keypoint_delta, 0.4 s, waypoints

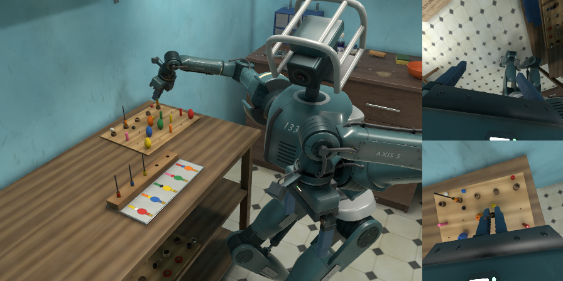R -247 695 1480, -42 87 28, 55 0 84, 11. L 175 541 536, 0 100 0, -33 0 94, 110. Base. Camera 822, -1 53 85, 100 2 0

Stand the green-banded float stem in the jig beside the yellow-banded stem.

R528509359499500492481500477 L500500500 B500500500
